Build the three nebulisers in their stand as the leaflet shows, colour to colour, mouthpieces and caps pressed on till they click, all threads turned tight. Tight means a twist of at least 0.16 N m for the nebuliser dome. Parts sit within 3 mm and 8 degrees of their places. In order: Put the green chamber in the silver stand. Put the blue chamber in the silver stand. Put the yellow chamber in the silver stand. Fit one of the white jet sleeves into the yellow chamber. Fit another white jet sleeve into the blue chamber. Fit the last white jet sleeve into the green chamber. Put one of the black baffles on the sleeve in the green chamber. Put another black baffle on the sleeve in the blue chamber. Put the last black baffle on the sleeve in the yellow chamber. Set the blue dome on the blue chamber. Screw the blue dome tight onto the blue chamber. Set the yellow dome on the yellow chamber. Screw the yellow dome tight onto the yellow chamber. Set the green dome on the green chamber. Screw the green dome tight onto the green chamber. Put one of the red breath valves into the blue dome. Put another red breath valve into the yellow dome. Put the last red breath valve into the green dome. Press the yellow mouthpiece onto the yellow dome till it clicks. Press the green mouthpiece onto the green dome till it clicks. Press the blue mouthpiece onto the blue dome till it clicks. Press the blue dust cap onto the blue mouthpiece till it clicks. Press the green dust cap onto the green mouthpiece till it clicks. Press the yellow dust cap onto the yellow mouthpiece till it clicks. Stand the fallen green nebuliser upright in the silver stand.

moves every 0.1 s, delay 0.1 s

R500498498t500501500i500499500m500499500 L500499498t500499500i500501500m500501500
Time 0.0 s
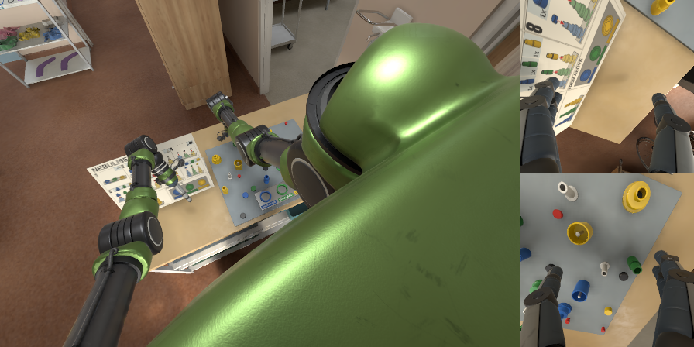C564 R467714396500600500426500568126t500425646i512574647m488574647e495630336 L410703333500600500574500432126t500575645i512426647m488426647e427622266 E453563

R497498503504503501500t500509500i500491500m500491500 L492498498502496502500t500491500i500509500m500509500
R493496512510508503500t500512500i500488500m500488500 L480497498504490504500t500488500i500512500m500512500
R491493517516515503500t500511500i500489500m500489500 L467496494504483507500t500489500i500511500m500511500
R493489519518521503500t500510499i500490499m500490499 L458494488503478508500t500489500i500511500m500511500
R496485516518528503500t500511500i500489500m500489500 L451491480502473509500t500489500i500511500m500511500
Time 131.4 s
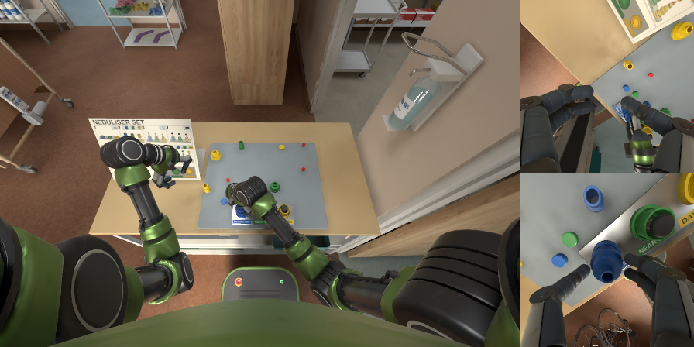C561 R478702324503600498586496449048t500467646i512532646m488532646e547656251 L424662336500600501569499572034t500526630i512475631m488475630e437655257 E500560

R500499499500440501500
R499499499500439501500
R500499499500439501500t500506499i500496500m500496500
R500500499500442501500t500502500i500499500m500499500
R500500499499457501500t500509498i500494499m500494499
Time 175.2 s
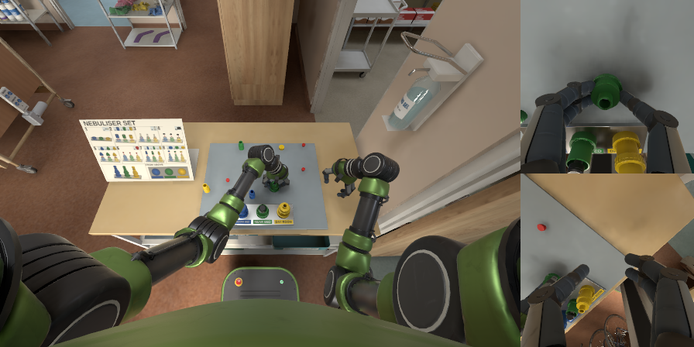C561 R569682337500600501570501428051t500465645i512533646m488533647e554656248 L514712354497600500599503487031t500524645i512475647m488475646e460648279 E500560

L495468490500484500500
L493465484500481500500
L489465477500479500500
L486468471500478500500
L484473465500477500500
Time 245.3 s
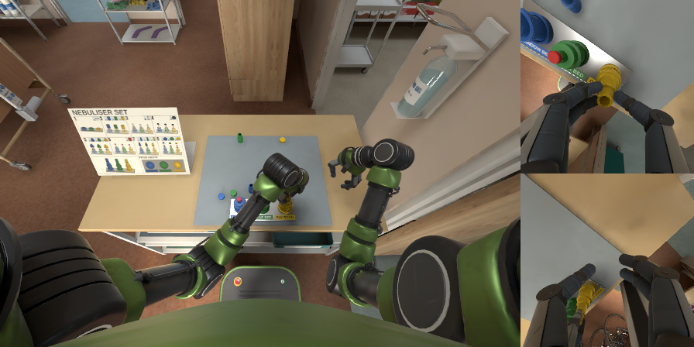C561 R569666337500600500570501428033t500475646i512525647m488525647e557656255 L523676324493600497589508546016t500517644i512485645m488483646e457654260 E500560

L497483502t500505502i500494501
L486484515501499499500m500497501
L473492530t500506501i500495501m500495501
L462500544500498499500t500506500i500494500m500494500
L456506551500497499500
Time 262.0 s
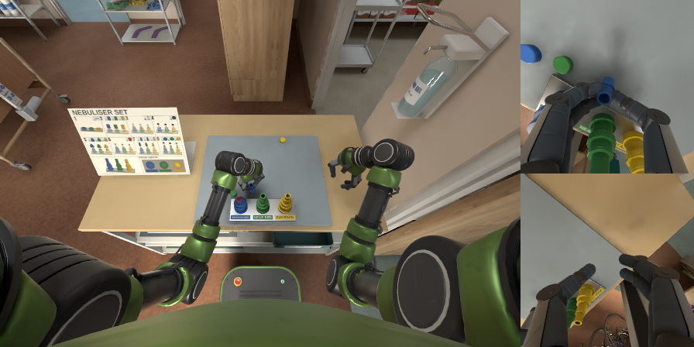C561 R569666337500600500570500428033t500475646i512525647m488525647e557656255 L489692344498600499586502551010t500513644i512486646m488487646e447656256 E500560

L493447487499500502500
L489444479499500502500
L484448469498500502500
L480455461498500502500
L478469458498500502500
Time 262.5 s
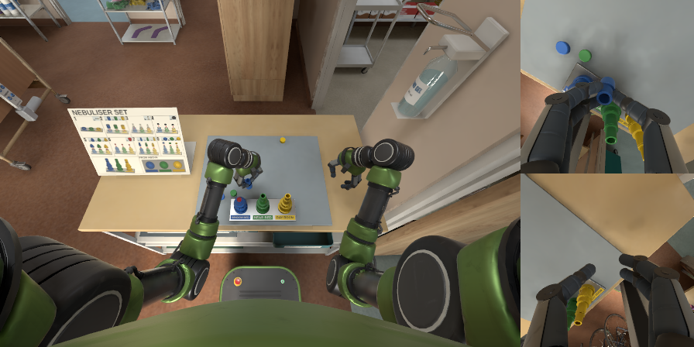C561 R569666337500600500570500428033t500475646i512525647m488525647e557656255 L486673338496600498586504551010t500513644i512486646m488487646e447655257 E500560

L479482460498500503500i500515494
L484496470
L490505482
L495507491499500501500
hold
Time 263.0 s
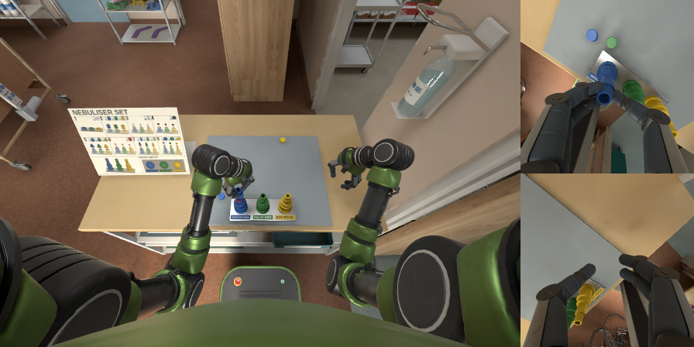C561 R569666337500600500570501428033t500475646i512525647m488525647e557656255 L479666325494600496586507550010t500513644i512486646m488487646e444656250 E500560

L499503498
L499501499
hold
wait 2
L500501499500500501500
L500503499501500502500
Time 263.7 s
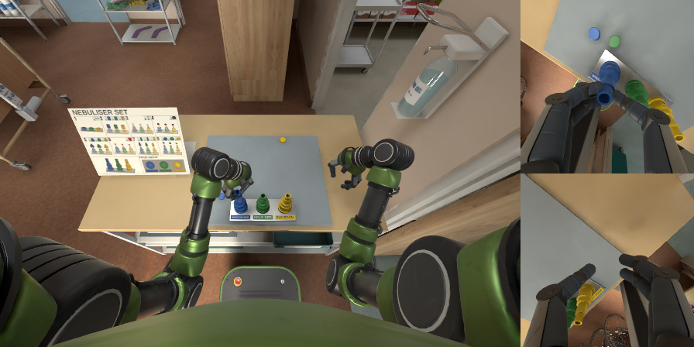C561 R569666337500600500570501428033t500475646i512525647m488525647e557656255 L478668324493600496586508550010t500513644i512486646m488487646e444656248 E500560

L500505499502500502500
L500506498
L500507498
L500508499
L500508499
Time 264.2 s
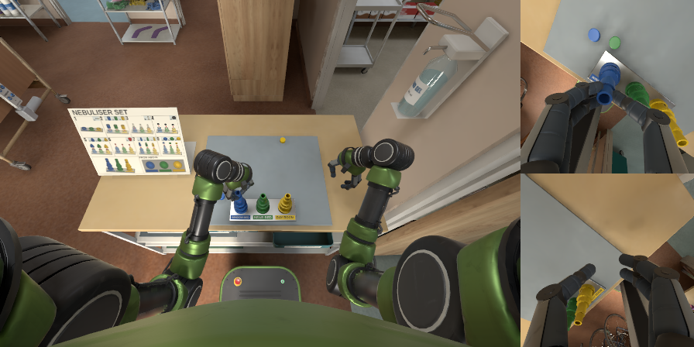C561 R569666337500600500570501428033t500475646i512525647m488525647e557656255 L478669324491600497586509551010t500513644i512486646m488487646e443657247 E500560

L500507499
L500507499t500486494i500516493
hold
hold
hold
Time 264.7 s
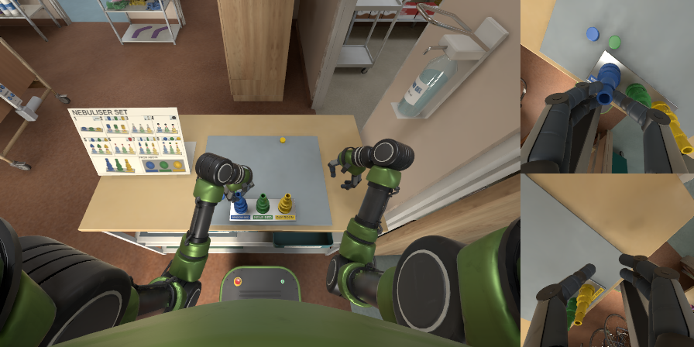C561 R569666337500600500570500428033t500475646i512525647m488525647e557656255 L478673324491600497586509550010t500513644i512486646m488487646e443657245 E500560

L499503499
L499506499t500479490i500521490m500519492
L499510499t500477489i500522489m500520491
L499513499t500477488
L499515499i500522489
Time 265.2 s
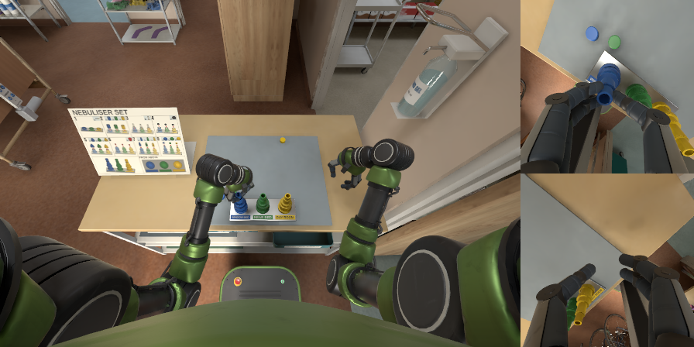C561 R569666337500600500570501428033t500475646i512525647m488525647e557656256 L478674324491600498586509551009t500513644i512486646m488488645e443657245 E500560

L499514499
L499515499t500476487i500520491
L499515499
L499512499
hold
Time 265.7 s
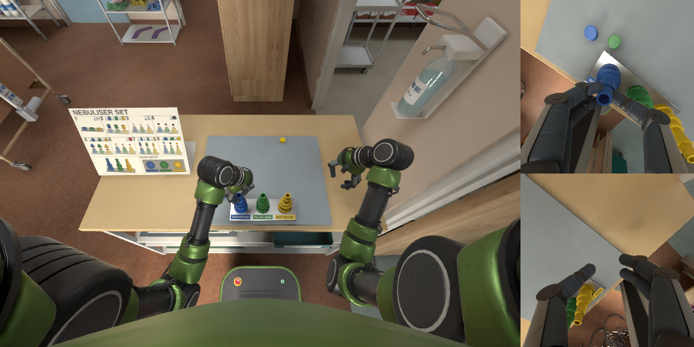C561 R569666338500600500570501428033t500475646i512525647m488525647e557656256 L478676325491600498586509551009t500512643i512486645m488488645e442657244 E500560

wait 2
L499509499
L499506499
L499503499
L499500499t500482491i500516494m500515494
Lt500494497i500506498m500505498
L499500499t500501500i500499500m500499500
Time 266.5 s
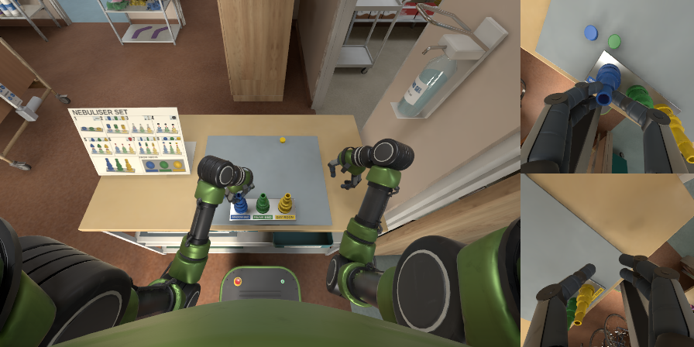C561 R569666337500600500570501428033t500475646i512525647m488525647e557656256 L478676325491600497586509551009t500512643i512486645m488487645e442657244 E500560

Lt500502500i500498500m500498500
Lt500502500i500498500m500498500
hold
L499499499t500503500i500497500m500497500
L499492499t500503500m500496500
L497487500t500502500i500497499m500496500
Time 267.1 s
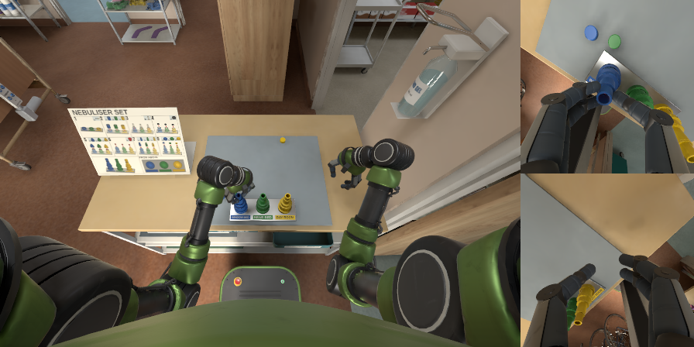C561 R569666337500600500570501428033t500475646i512525647m488525647e557656255 L478676324491600497586509551017t500517643i512482646m488484645e442657244 E500560

L486493507500495499500t500501500i500499500
L472505515500489499500t500506501i500495500m500494501
L460519522501483498500t500512502i500490501m500490501
L454528524501479497500m500490501
L456530523502477497500t500508501m500493501
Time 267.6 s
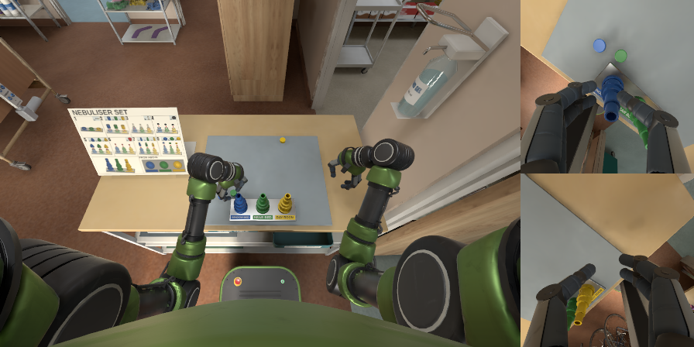C561 R569666337500600500570501428033t500475646i512525647m488525647e557656255 L470676329493600497579507561033t500525645i512475646m488476646e442657245 E500560

L461529520502476497500
L471523515502478498500
L480517510501480498500m500499500
L488510505501487499500
hold
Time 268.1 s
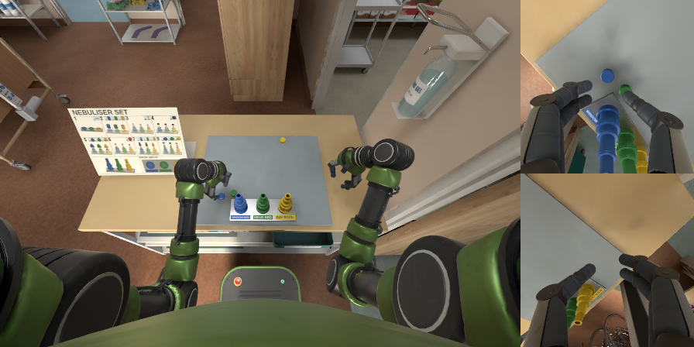C561 R569666337500600500570501428033t500475646i512525647m488525647e557656255 L457686336498600497558504581043t500530645i512471646m488471647e442657242 E500560

L497502500501497500500
hold
hold
hold
hold
L500508499m500501500
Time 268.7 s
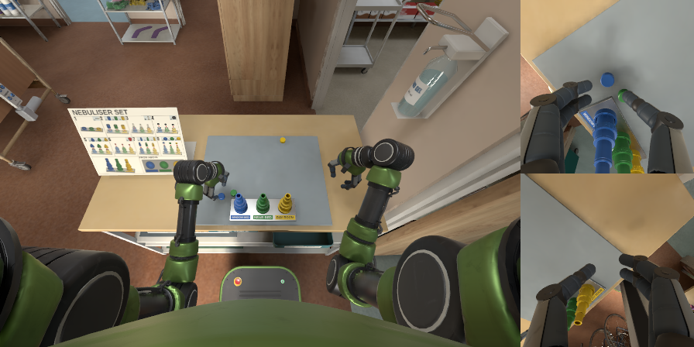C561 R569666337500600500570500428033t500475646i512525647m488525647e557656255 L456687337499600497554503584043t500530645i512471646m488470646e442657241 E500560

L500517499t500496500i500503500m500503500
L500529499t500497500
L500535499t500498500i500502500m500502500
L500532499t500494499i500505499m500505499
L500525499t500496500i500504500m500505500
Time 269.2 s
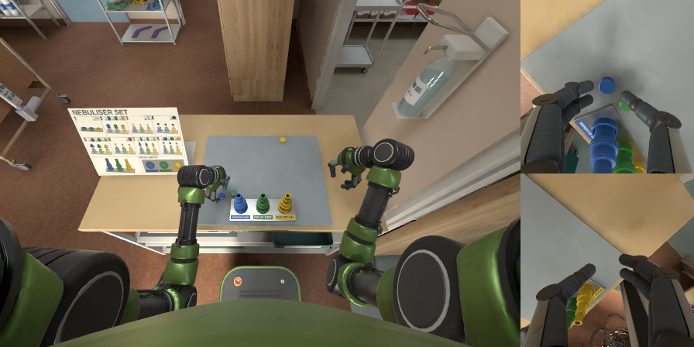C561 R569666337500600500570500428033t500475646i512525647m488525647e557656255 L456696337499600497554503584038t500528645i512473646m488473646e442657239 E500560

L500515499
L500508499t500501501i500500501m500500501
Lt500496499i500503500m500503499
Lt500498500i500502500m500503500
Lt500496500i500505500m500505500
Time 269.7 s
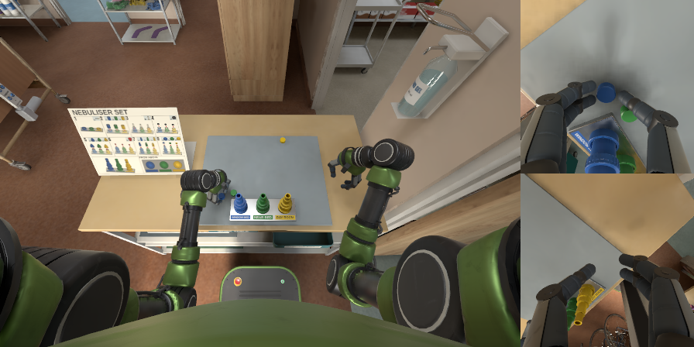C561 R569666337500600500570500428033t500475646i512525647m488525647e557656255 L456701337499600497554503584029t500523645i512477646m488477646e442656238 E500560

Lt500497501
Lt500496500i500504500m500504500
Lt500496500i500504500m500505500
Lt500499500i500501500m500501500
Lt500495498i500504499m500504499
Lt500490496i500507497m500507497
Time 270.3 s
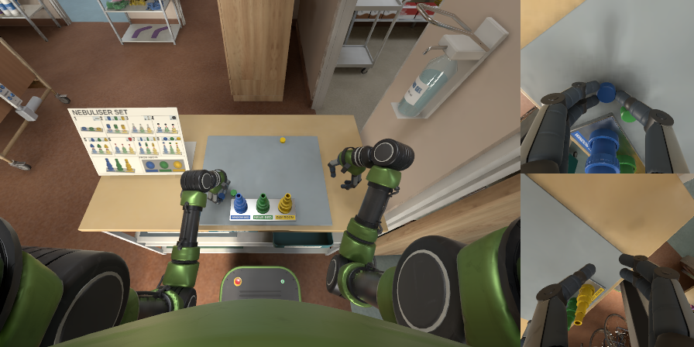C561 R569666337500600500570500428033t500475646i512525647m488525647e557656255 L456701337499600497554503584021t500520646i512481647m488482647e442656238 E500560

Lt500487495i500510497m500510497
Lm500509497
Li500510497m500510497
hold
hold
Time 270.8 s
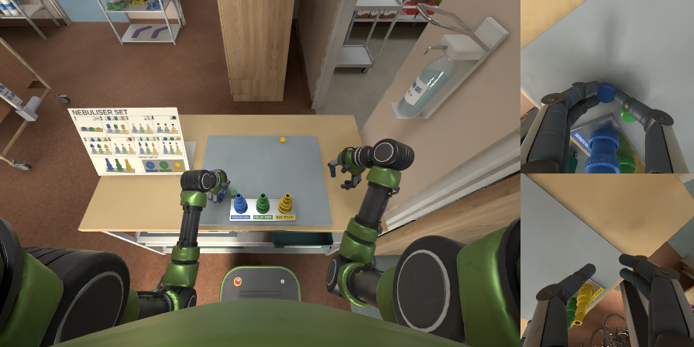C561 R569666337500600500570500428033t500475646i512525647m488525647e557656255 L456702337499600497554503584019t500518645i512482646m488483646e442656238 E500560

L500490499
L500478499500501500500
L501460498500503500500
L503445497500504500500
L508435494499505500500
L514431491499505500500
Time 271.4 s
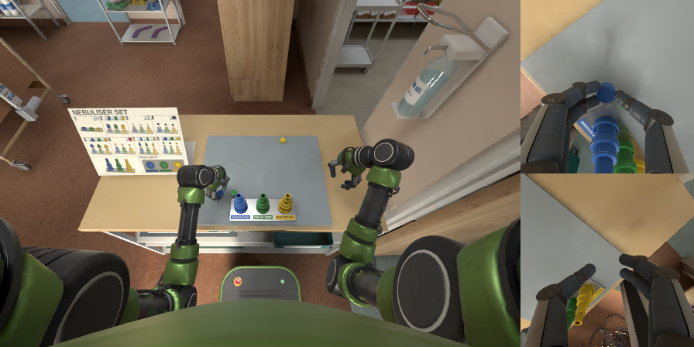C561 R569666337500600500570500428033t500475646i512525647m488525647e557656255 L457692336499600497556503583019t500518645i512482646m488483646e442657240 E500560

L525436484499506501500
L536445477499506500500
L544462472499506500500
L545477472499505500500
L537492477499505500500
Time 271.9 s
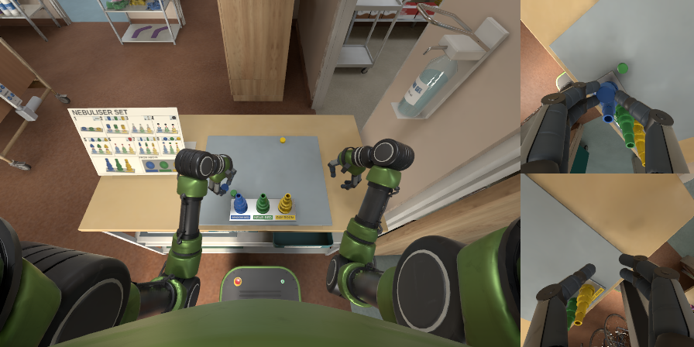C561 R569666337500600500570500428033t500475646i512525647m488525647e557656255 L467668330498600497563504578019t500518645i512482646m488483646e443657246 E500560

L525502484499504500500
L514505490
hold
hold
hold
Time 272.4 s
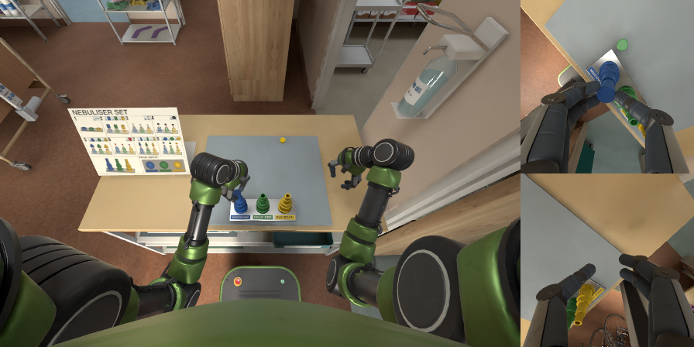C561 R569666337500600500570500428033t500475646i512525647m488525647e557656255 L477667324497600496566505575019t500518645i512482646m488483646e443657245 E500560

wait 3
L500501499
L501503500
L501505500
L501506499
L500507499
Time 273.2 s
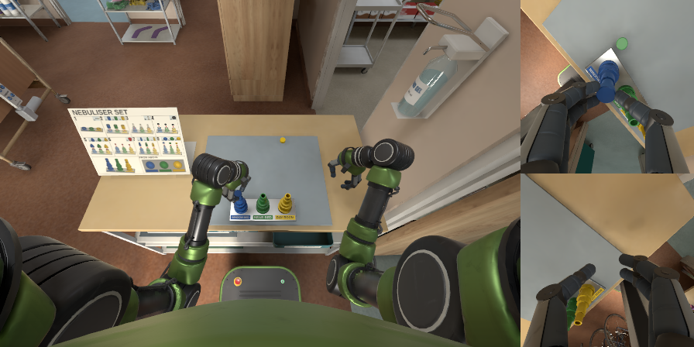C561 R569666337500600500570500428033t500475646i512525647m488525647e557656255 L478668324498600496566505575019t500518645i512482646m488483646e443657244 E500560

L500507499
L499508499
L499507499
hold
hold
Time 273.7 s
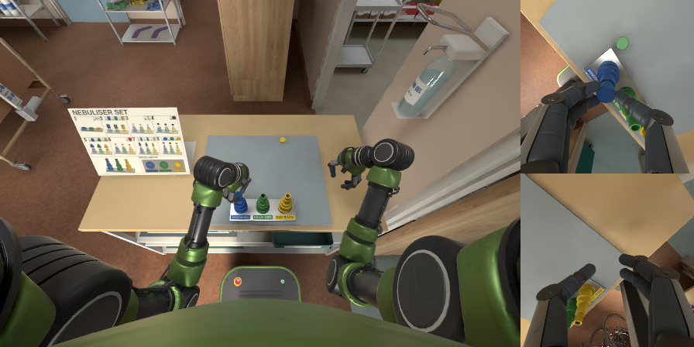C561 R569666337500600500570500428033t500475646i512525647m488525647e557656255 L478671324497600496566505575019t500518645i512482646m488483646e442657242 E500560

hold
hold
L500502499t500485495i500514495m500513495
L500505499t500474487i500523490m500522490
L500508499t500464478i500531484m500530484
L500510499
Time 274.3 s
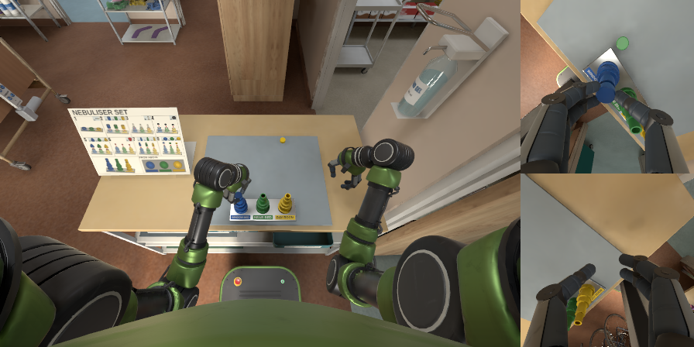C561 R569666337500600500570501428033t500475646i512525647m488525647e557656255 L478672324498600496566505575017t500517644i512482646m488483646e442657242 E500560

L499511499i500531484m500530485
L499512499t500466480
Lt500467480m500530485
Lt500466479i500530486
hold
hold
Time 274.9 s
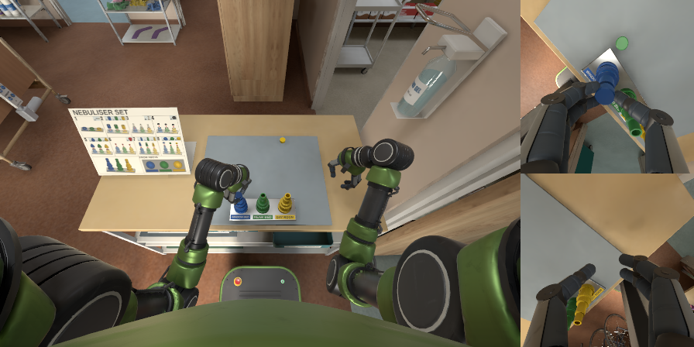C561 R569666337500600500570501428033t500475646i512525647m488525647e557656256 L478674325498600496566504575016t500516643i512482646m488483646e441657242 E500560

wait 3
L499505498
L499500498t500474486i500524490m500523490
L499500498t500490496i500509497m500508497
Lt500501500i500499500m500499500
Lt500502500i500498500m500498500
L499501498t500503500i500497500m500498500
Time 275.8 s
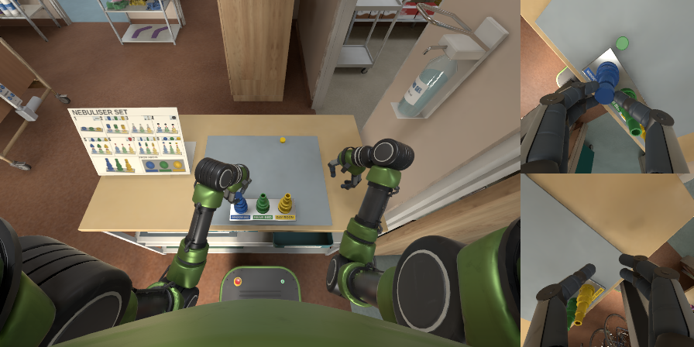C561 R569666337500600500570500428033t500475646i512525647m488525647e557656255 L478673325497600496566505575018t500517643i512480646m488482646e442657242 E500560

Lm500498500
Lt500502500i500498500m500498500
Li500499500
L499499499t500504500i500497500m500495500
L499494499t500506501i500497500
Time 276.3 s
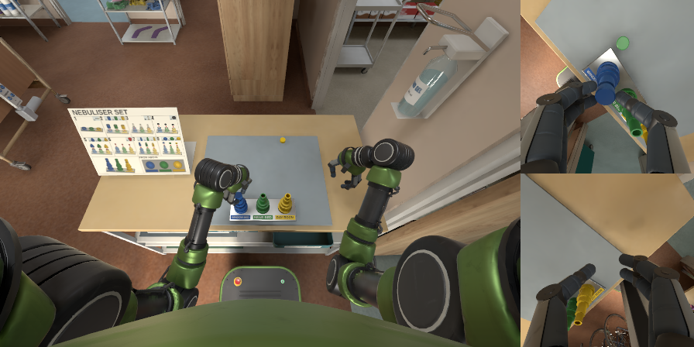C561 R569666337500600500570501428033t500475646i512525647m488525647e557656255 L478673324497600496566505575025t500520643i512477646m488479646e442657241 E500560

L499489500500502500500t500506502i500497501m500495501
L497483504500506500500
L494481511501510500500t500506501i500495500m500495500
L488489521501515499500i500496500m500496500
L483501529500518499500
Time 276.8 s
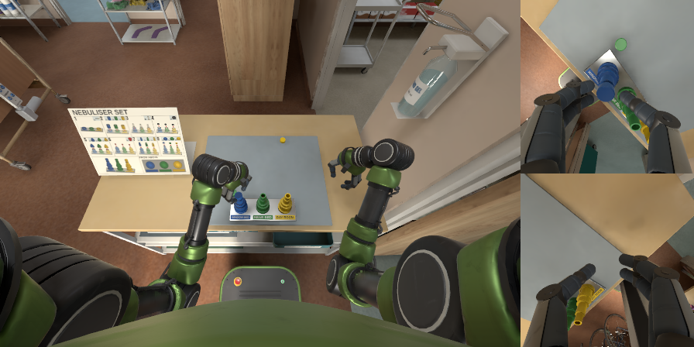C561 R569666337500600500570501428033t500475646i512525647m488525647e557656255 L477669326497600496570505571037t500527645i512473647m488473647e443657245 E500560

L481516532500521499500
L482526531501523500500
L486533524501524500500
L490535517501524500500
L494534510501523499500
